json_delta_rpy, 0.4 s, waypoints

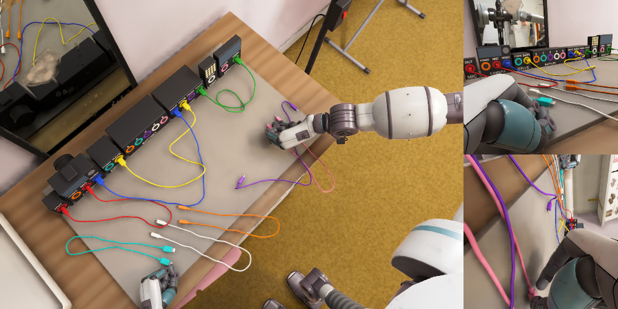R 590 -329 34, 77 -3 -64, 7 100 3, 1, tips 22 43 151, 24 75 153, 9 54 90. L 484 238 -6, 14 -55 -82, -94 18 -29, 0, tips 46 -80 125, 28 -56 79, 8 -50 80. Base. Camera 374 84 1095, 22 -22 -95, -70 -71 0

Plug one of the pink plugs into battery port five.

{"right": {"position": {"x": 0.4, "y": 0.3, "z": -8.5}, "rotation": {"roll": -0.1, "pitch": 0.2, "yaw": 0.0}, "grip": 0.10, "thumb": {"thumb_x": -0.1, "thumb_y": -6.8, "thumb_z": 2.2}, "index": {"index_x": -1.3, "index_y": 6.2, "index_z": 1.2}, "middle": {"middle_x": 0.0, "middle_y": -0.4, "middle_z": 3.4}}, "left": {"position": {"x": 0.5, "y": 0.2, "z": -10.9}, "rotation": {"roll": -0.8, "pitch": 0.3, "yaw": -0.1}, "thumb": {"thumb_x": -4.0, "thumb_y": 0.0, "thumb_z": 0.0}, "index": {"index_x": 1.0, "index_y": 0.0, "index_z": 0.0}, "middle": {"middle_x": -0.2, "middle_y": 0.8, "middle_z": 2.0}}}
